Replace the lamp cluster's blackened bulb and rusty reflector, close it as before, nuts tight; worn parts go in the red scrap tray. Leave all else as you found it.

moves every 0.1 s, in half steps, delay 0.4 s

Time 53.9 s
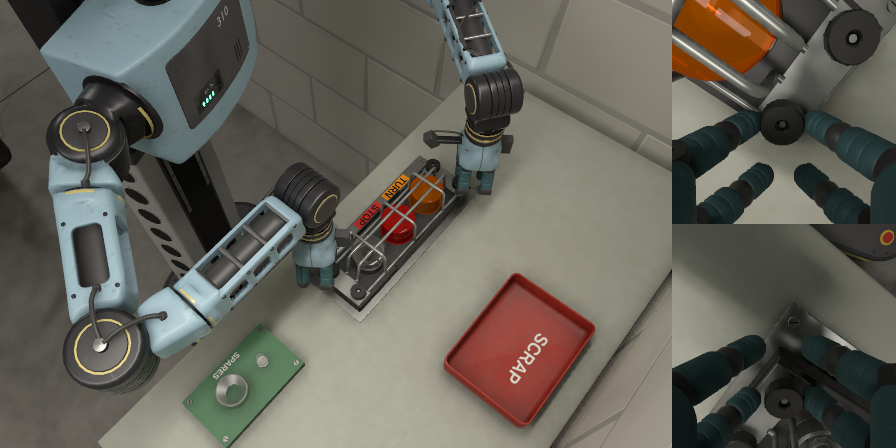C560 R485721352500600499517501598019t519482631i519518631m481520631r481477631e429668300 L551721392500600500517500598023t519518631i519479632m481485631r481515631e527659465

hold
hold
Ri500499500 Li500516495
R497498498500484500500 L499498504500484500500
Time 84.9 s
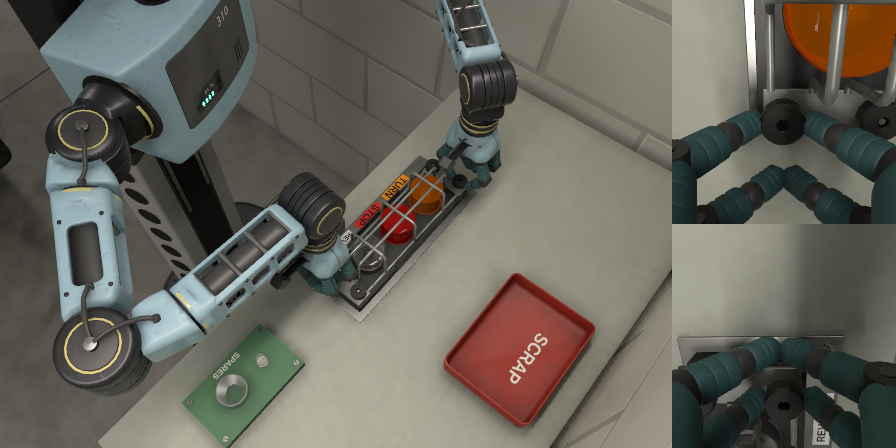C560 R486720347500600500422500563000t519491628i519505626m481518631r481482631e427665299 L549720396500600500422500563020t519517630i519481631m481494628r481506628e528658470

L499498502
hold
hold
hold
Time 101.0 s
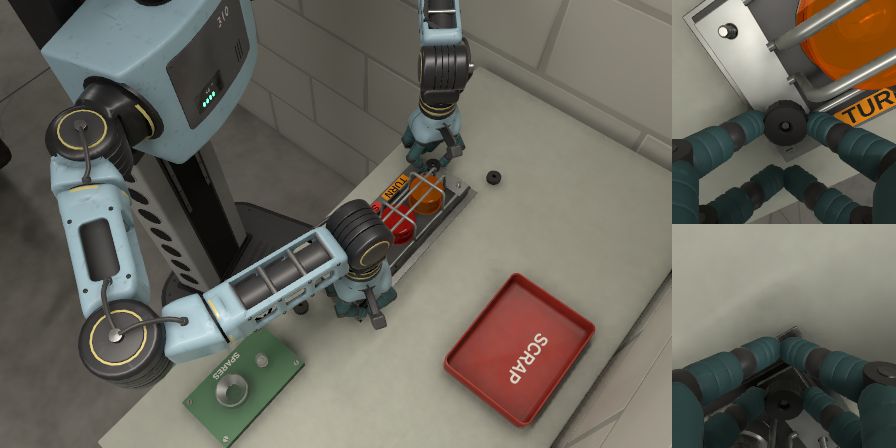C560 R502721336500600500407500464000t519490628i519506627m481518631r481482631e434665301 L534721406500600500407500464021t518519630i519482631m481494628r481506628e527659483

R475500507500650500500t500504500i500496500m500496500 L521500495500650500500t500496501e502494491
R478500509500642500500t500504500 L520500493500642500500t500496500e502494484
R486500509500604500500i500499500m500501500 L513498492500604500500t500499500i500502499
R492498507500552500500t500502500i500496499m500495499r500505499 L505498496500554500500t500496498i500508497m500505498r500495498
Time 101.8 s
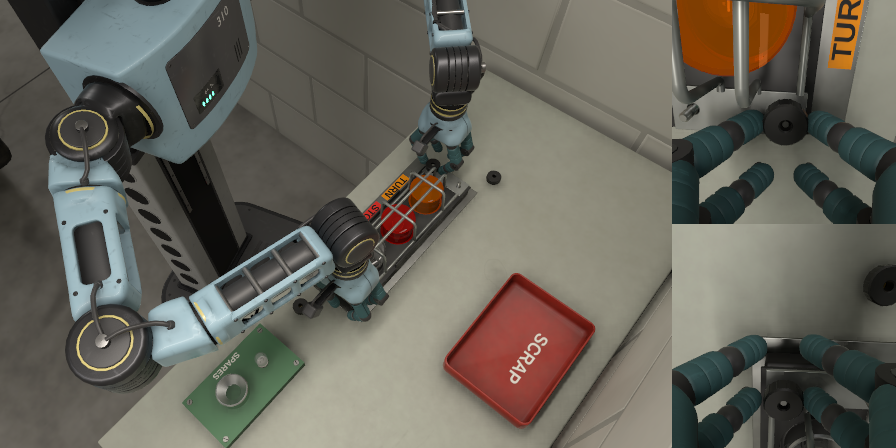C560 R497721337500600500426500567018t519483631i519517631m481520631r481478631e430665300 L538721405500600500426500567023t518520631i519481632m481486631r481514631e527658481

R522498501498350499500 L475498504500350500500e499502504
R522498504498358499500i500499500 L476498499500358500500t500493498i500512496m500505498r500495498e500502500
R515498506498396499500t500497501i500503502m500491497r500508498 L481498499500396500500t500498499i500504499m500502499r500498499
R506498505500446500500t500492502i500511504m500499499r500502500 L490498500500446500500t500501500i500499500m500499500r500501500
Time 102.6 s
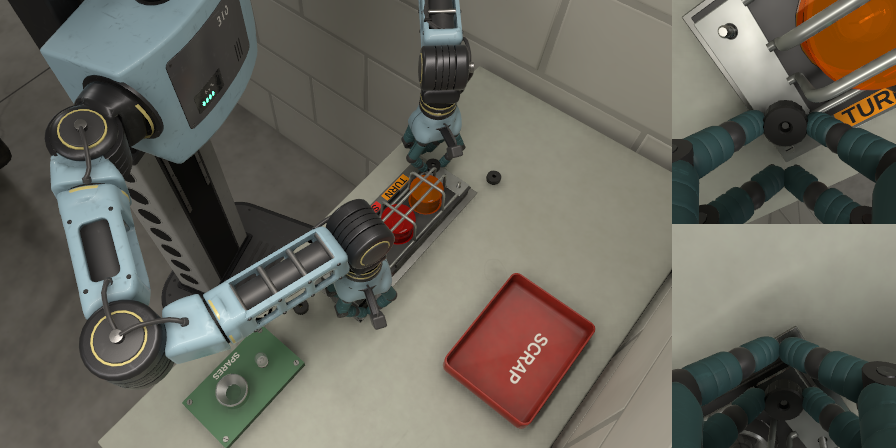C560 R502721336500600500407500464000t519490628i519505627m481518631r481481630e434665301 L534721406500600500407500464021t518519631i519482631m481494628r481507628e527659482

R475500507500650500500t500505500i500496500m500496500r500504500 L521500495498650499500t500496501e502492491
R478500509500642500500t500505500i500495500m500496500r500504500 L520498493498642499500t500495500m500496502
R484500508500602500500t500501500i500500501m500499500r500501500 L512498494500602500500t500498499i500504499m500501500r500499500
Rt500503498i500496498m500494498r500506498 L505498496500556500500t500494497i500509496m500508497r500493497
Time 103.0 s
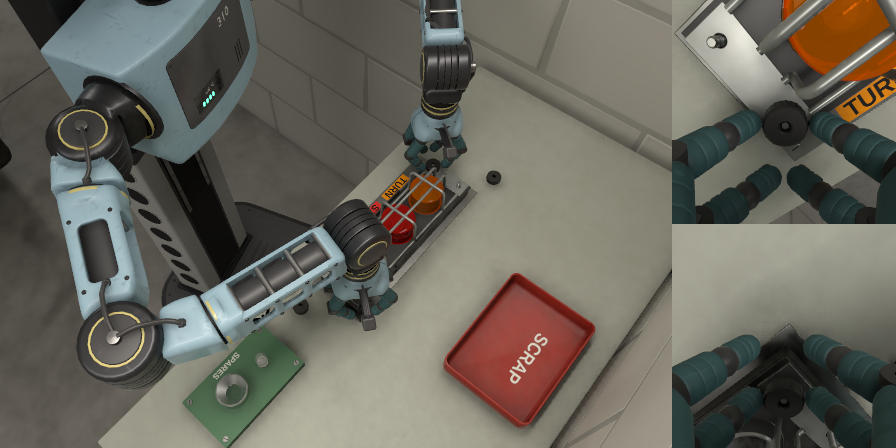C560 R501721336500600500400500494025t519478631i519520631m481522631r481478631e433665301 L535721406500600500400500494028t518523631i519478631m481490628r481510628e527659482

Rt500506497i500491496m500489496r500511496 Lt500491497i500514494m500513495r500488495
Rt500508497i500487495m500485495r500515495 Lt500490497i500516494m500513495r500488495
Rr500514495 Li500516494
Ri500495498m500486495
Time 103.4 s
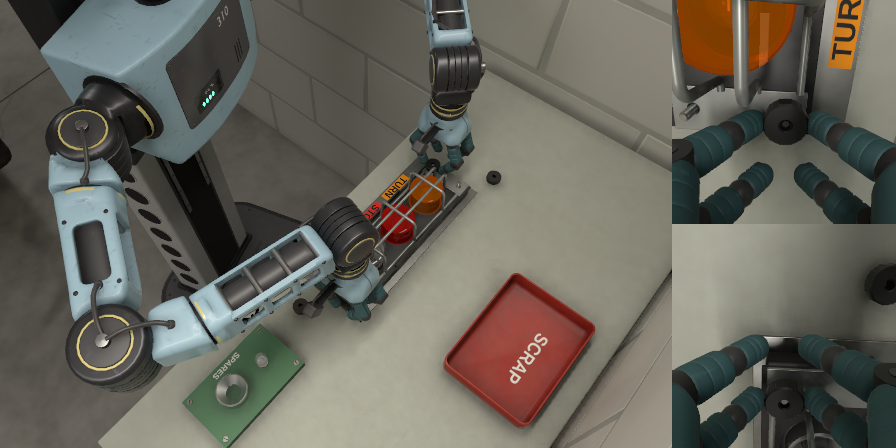C560 R497721337501600500426501567016t519484631i519516631m481520631r481480631e430666300 L538721405500600500426500567022t518520632i519481632m481486631r481514631e527658481

R503498500500476500500 L495498504500476500500
R508498496500432500500 L488498509500432500500
R515498493500388500500 L482498511500388500500
R519498494500360500500 L477498511500360500500e498504509
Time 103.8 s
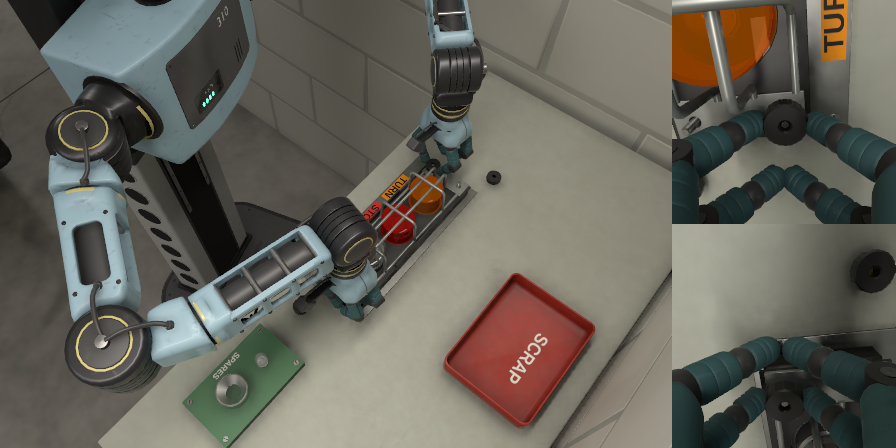C560 R497721337500600500432500573000t519491628i519506627m481518631r481482631e430666300 L539721405500600500432500573020t518519631i519482631m481494628r481507628e527658481

R521498498500352500500 L475498507500352500500e499502504
R522498504498350499500 L474498501500350500500e500500500
R517498507498374499500t500499500i500501500m500488496r500512496 L478498499500374500500t500495499i500508498m500503499r500497499e501500496
R510498507500416500500t500494501i500507502m500494498r500506498 L484498498500418500500t500499500i500499500m500499500r500499500
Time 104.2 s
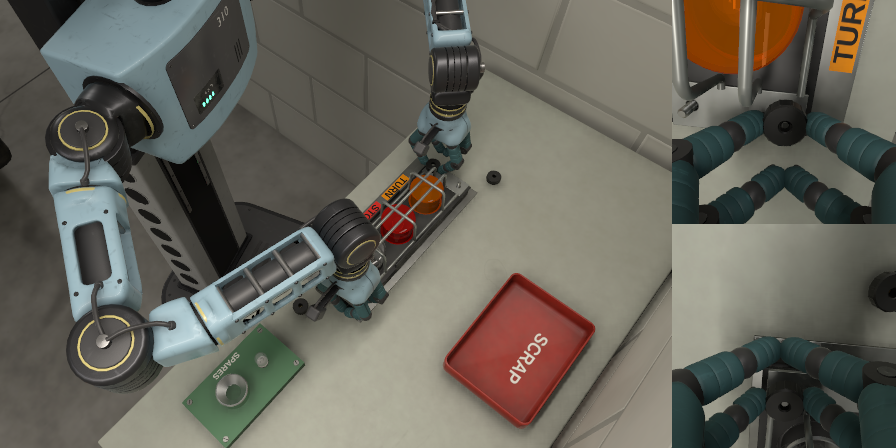C560 R498721337500600500413500550000t519491628i519505627m481518631r481482631e431666300 L537721406500600500413500550020t518519631i519482631m481494628r481507628e527659482

R499498504500484500500t500489503i500514504m500502500r500499500 L494498501500486500500t500502500i500498500m500498500r500502500
R487498501501558498500t500488503i500515504m500504500r500497500 L508498503500558500500t500504500i500496500m500496500r500504500
R478498499501614498500m500504501r500497501e482498494 L516498505500612500500t500504500m500496500r500505500
R474498501500642500500m500503500r500497500e480498493 L522500504500642500500t500502500m500497500
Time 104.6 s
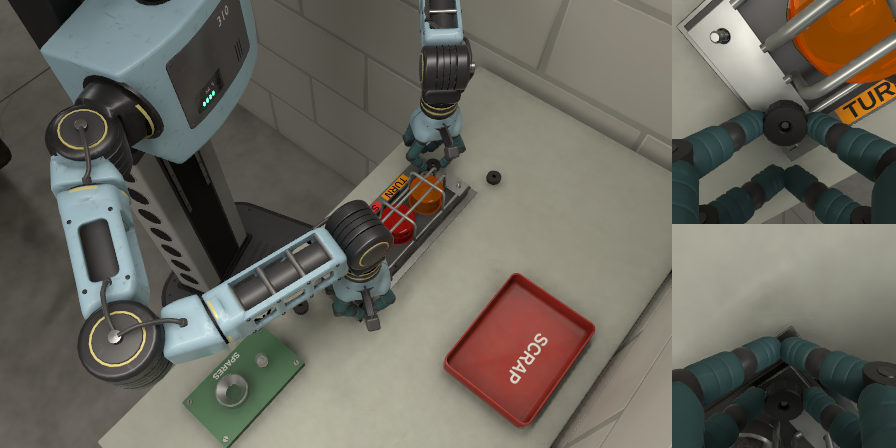C560 R502721336500600500404500471000t519491628i519506627m481518631r481481631e434665301 L534721406500600500404500471020t518519631i519482631m481494628r481507628e527659483

R475500504500650500500t500505500i500496500m500496500r500500501e488496496 L521500498498650499500t501495500i500506500m500494503r500505503
R477500508500650500500t500505500i500495500r500501500e490504497 L522500494498650499500t501495500
R483500510500624500500t500505500r500501500e496502499 L518498493500626500500t501495500
R488498509500582500500t500501500i500499500r500502499e496506499 L509498494500582500500t500498499i500504498m500501500r500499500
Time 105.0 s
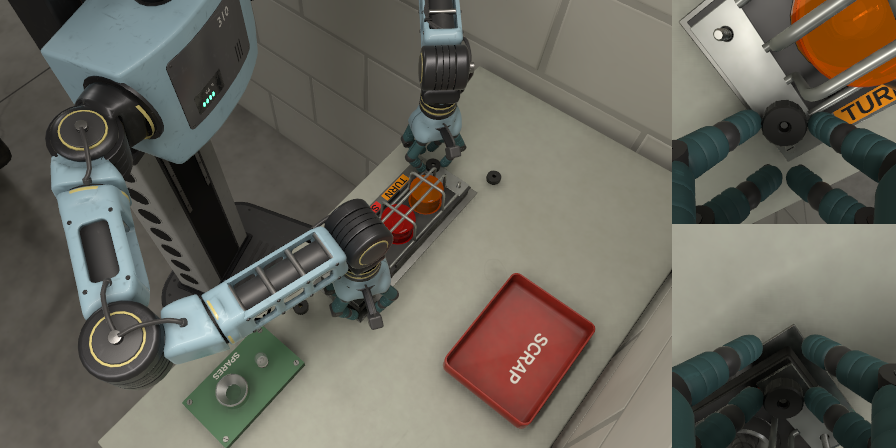C560 R501721336500600500401500484024t519479631i519520631m481521631r481479631e433665301 L534721406500600500401500484028t518522631i519478631m481491628r481510628e527659482

R498498503500514500500t500503499i500496499m500495499r500507498e502504501 L500498500500516500500t500495498i500510496m500508497r500493497
R508498496500442500500t500506497i500491496m500489496r500512496 L491500506500442500500t500491497i500515494m500513495r500487495
R515500493499388502500t500509496i500487495m500485494r500515495 L483498510500388500500t500491497i500516494m500512495r500488495
R519498494500358500500 L477498511500358500500t500490496i500516494m500509496e499500512
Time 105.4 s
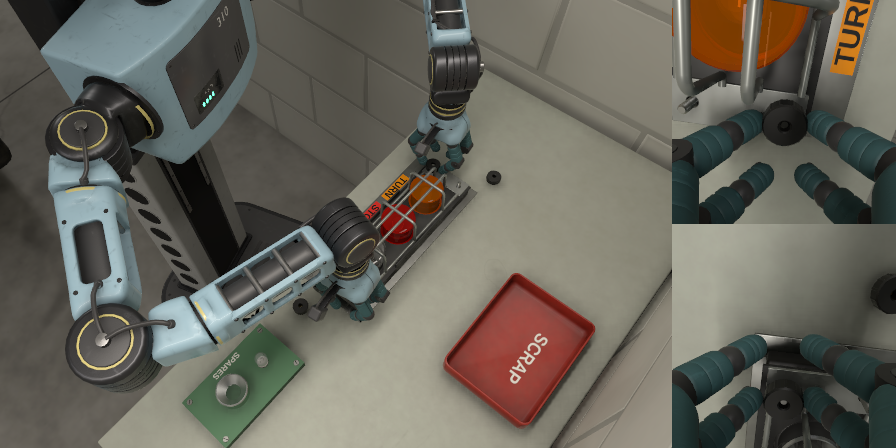C560 R497721337501600500421501562017t519483631i519517631m481519631r481478632e430665300 L538721405500600500421500562022t519520631i519481632m481486631r481515631e527659481

R521498498500350500500t500503499i500494498e521494505 L475498507500350500500e498498509
R522498504500348500500i500498499m500486495e522492507 L474498501500350500500e502498501
R518498506500374500500t500499501i500501500m500488496r500512496 L478498499500374500500t500495499i500508498m500503499r500497499
R510498507500416500500t500494502i500507502m500494498r500506498 L486498499500416500500t500500501i500500501m500499500r500499500
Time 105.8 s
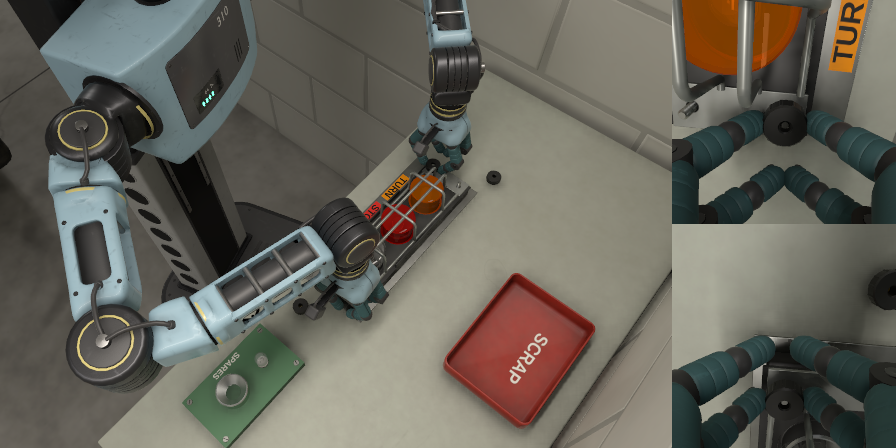C560 R498721337500600500414500550004t519489629i519509628m481519631r481482630e431666300 L538721406500600500414500551020t519519631i519482631m481494628r481507628e527659481

R499498504500484500500t500489503i500514504m500501500r500499500 L496498502500484500500t500502500i500498500m500498500r500502500
R487498501500558500500t500488503i500515504m500504501r500496501 L506498505500558500500t500504500i500496500m500496500r500504500
R478498499500614500500t500492501m500504500 L516500505500614500500i500496499m500496500r500504500
R474498501500642500500i500506501 L520500503500642500500i500498499m500495500r500505500e501496496
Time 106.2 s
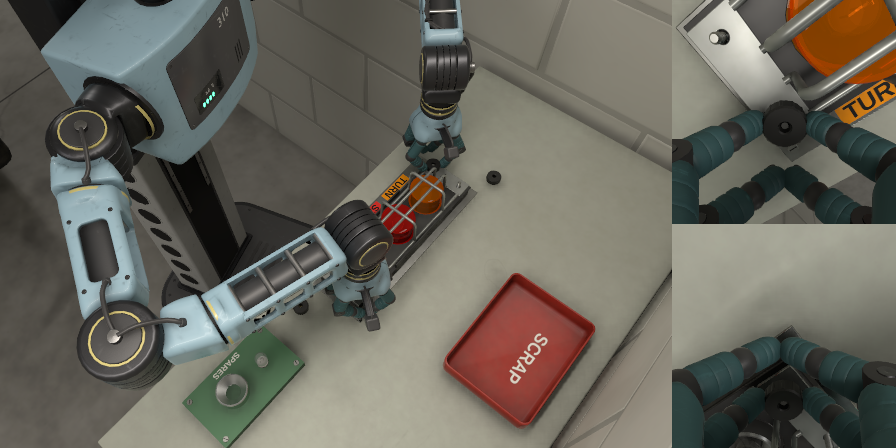C560 R502721336500600500404500471000t519491628i519506627m481518631r481481630e434665301 L534721406500600500404500471020t519519630i519482631m481494628r481507628e527659482

R475500504500650500500t500505500i500496500m500495500r500505500 L521500498500650500500t500495500i500506500m500494503r500505503e502492491
R477500508500650500500t500505500i500495500m500495500 L520498493500650500500t500495500i500505500
R483500510500626500500t500505500r500506500 L516498492498626499500t500495500i500505500
R488500509500582500500t500501500i500499500r500503499 L509498494498582499500t500499499m500501500r500499500
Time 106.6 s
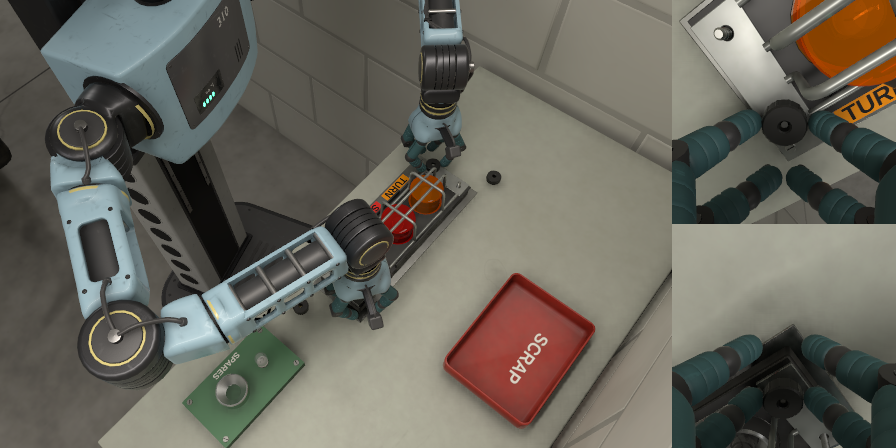C560 R502721336500600500403500474022t519480631i519518630m481521631r481479631e433665301 L534721406500600500403500475026t519522631i519479632m481491628r481509628e527659483

R496498502500514500500t500503499i500495498m500493498r500508497 L500498500500514500500t500495498i500509497m500507498r500494498
R505498496499442502500t500506497i500490496m500487495r500513495 L492498507500442500500t500492497i500515494m500512495r500488495
R513498492499388502500t500508497i500488495m500485494r500516494e513492502 L483498510500388500500t500491497i500516494m500512495r500488495e497500510
R519498494500358500500e519490504 L477498511500358500500t500490497i500516494m500509496r500491496e497498508
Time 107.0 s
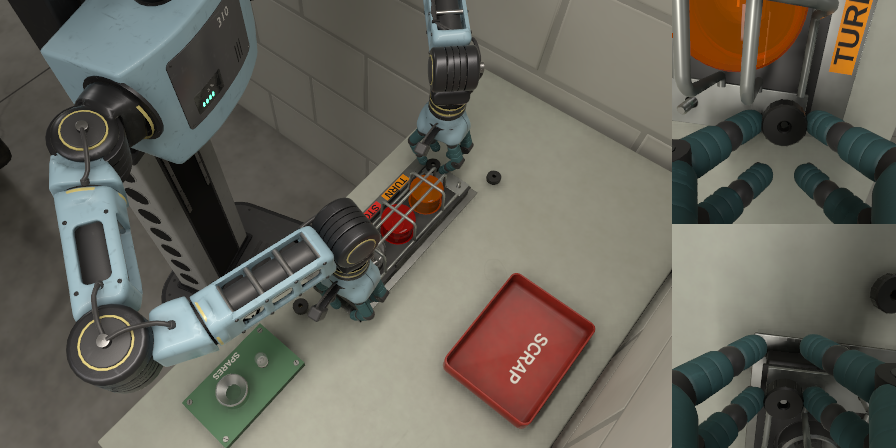C560 R498721337500600500421500562017t519483631i519517631m481519631r481480632e430666300 L538721405500600500421500562023t519519631i519481632m481485631r481515631e527658481

R522498497500350500500t500502499 L475498507500350500500e499500504
R522498501501348498500i500499500m500486495 L474498501500350500500e500502500
R516498505501374498500t500499500i500501500m500488495r500513495 L478498499500374500500t500495499i500508498m500503499r500497499e500502500
R511498505500418497500t500495502i500507503m500494498r500507498 L484498498500416500500t500501500i500501500m500499500r500500499
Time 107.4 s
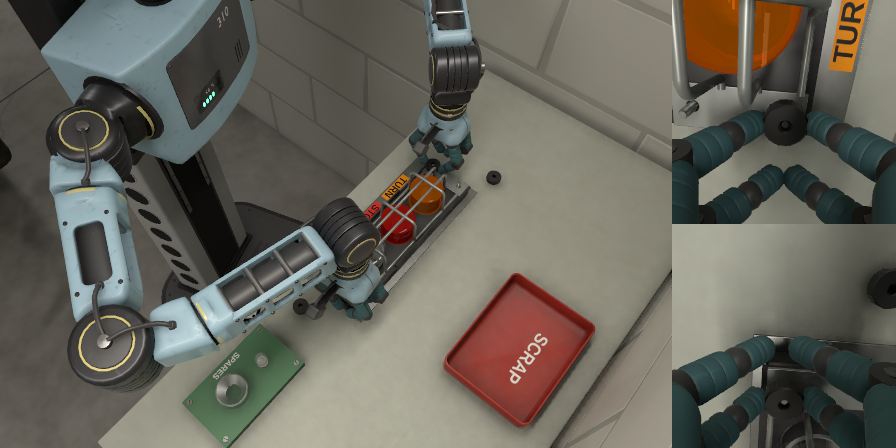C560 R498721337500600500414500551004t519489629i519509628m481518631r481482631e431666300 L538721406500600500414500551020t519519631i519482631m481493628r481506628e527659482

R499498502498486499500t500489503i500514504m500502500r500499499 L494498501500484500500t500502500i500498500m500498500r500502500
R488498499498558499500t500489503i500515504m500504501r500496500 L508500503500558500500t500504500i500496500m500496500r500504500
R480498497500612500500m500504500 L516500505500614500500
R476498499500642500500i500506501m500503500r500497500 L520500503500642500500t500501500e501496496
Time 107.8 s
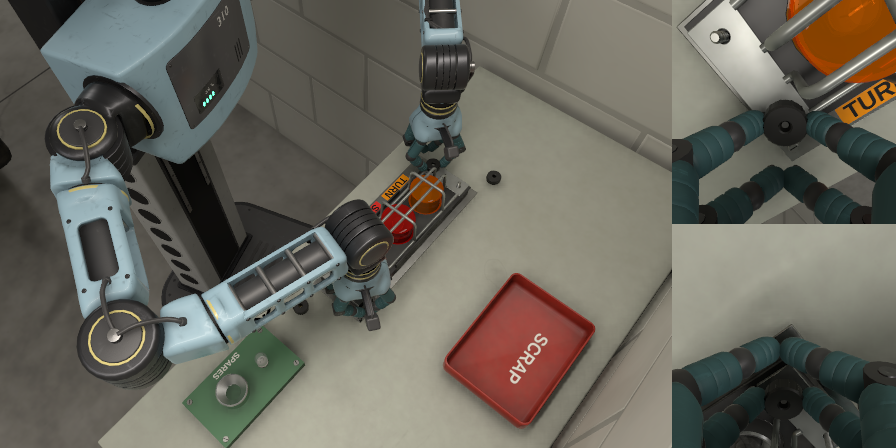C560 R502721336500600500404500471000t519490628i519506626m481518631r481482631e434665301 L534721406500600500404500471020t519519631i519482631m481494628r481506628e527659482

R475500504500650500500t500505500i500496501m500495500r500499500 L521498498500650500500t500495500i500506499m500495503r500506503e502494491
R476500509500650500500i500496500m500495500 L520498493500650500500t500495500m500495503r500505503e502492487
R480500510500626500500t500505500i500495500e494500498 L518498493500626500500t500495500i500506500
R488498509502582501500t500501499i500498499r500502499e500498500 L509498494500582500500t500498499i500503499m500501500r500500501
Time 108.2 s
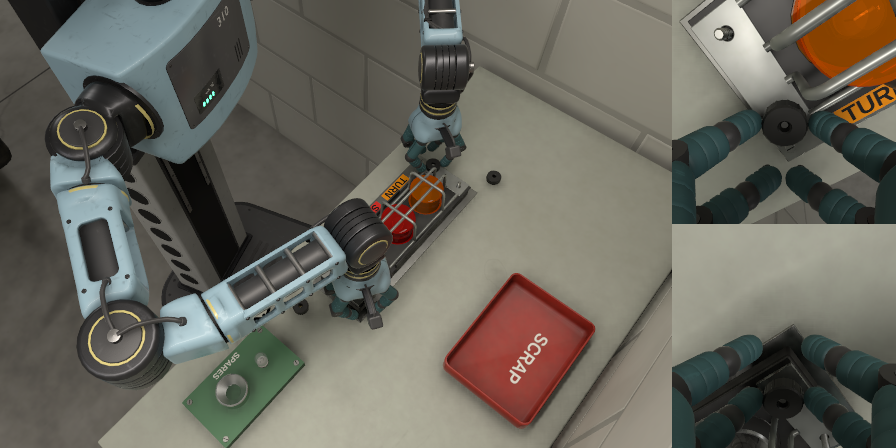C560 R501721336500600500401500484024t519479631i519519631m481521631r481478631e433665301 L534721406500600500401500484028t519523631i519479631m481490628r481510628e527659482

R498498503502514501500t500503498i500494498m500493498r500507498 L500498500500514500500t500495498i500509497m500507498r500493498
R508498496500442500500t500506497i500490496m500488495r500513496 L490500507498442499500t500492497i500514494m500512495r500488495
R515498493500388500500t500508497i500488495m500485494r500514496 L483500510498388499500t500491497i500515494m500512495r500488495
R520498493500358500500 L477498511498358499500t500490497i500516494r500491496
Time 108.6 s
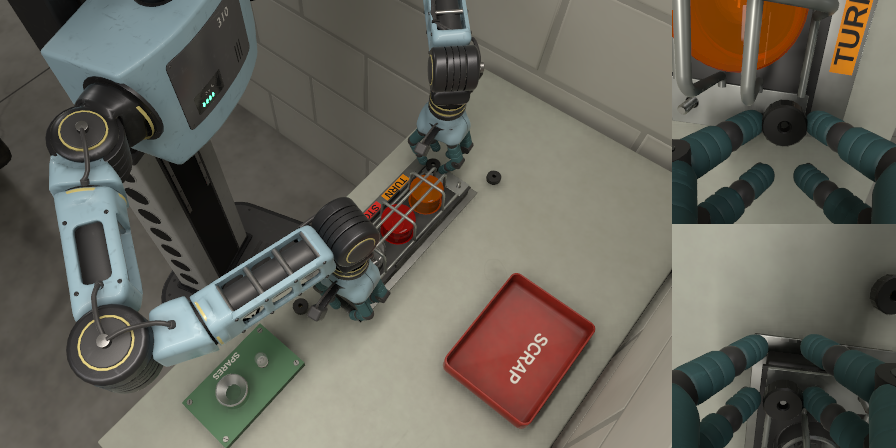C560 R497721337500600500421501562017t519484631i519517631m481519631r481477631e430666300 L538721405500600500421500562022t519519631i519481631m481486631r481514630e527658481

R524498498500350500500t500503499i500495498 L475498507500350500500r500494498
R523498502500350500500 L474498501500350500500e500502500
R518498506500376497500 L478498499500376500500
R510498507500422497500i500499500 L486498499500422500500
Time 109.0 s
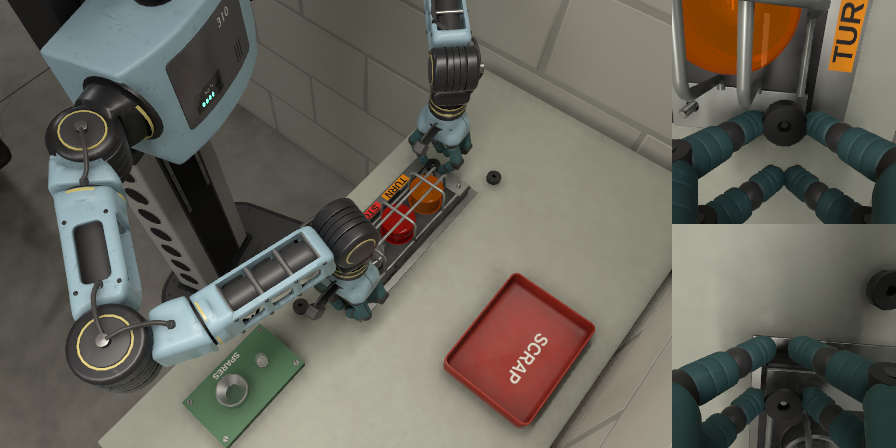C560 R498721337500600500414500551003t519489628i519508628m481518631r481481630e431665300 L537721406500600500414500551020t519519631i519482631m481494628r481507628e527658482

Rt500495502i500507503m500496498r500503499
R498498503500488500500i500506502m500494498r500504499
Rt500500501i500499500m500489496r500510497
Rt500504499i500494498m500486495r500513496
